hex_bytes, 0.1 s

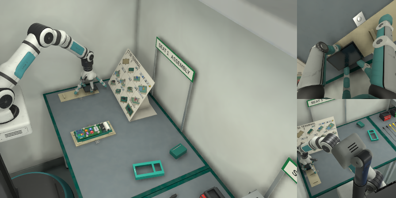R -322 1154 1476, 0 100 0, -47 0 88, 62, tips 0 -38 147, 107 -34 135, 23 32 147, -23 32 147, -102 -33 138. Base. Camera 1182, 5 64 77, 100 -7 0

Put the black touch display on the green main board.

83076C79A800800800B47800800800800800800800800800800800800800800800800800800
